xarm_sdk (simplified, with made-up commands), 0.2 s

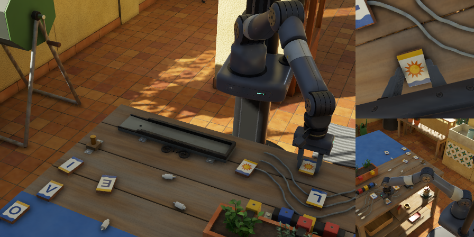R 598 325 14, 0 1 -100, -12 -99 -1, 44. Base. Camera 1826 348 962, -78 -29 -56, -35 94 0
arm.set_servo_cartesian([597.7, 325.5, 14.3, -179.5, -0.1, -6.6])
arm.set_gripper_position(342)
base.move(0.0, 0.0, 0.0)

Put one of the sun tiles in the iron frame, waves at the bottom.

arm.set_servo_cartesian([597.9, 325.0, 17.2, -179.4, -0.2, -6.6])
arm.set_gripper_position(299)
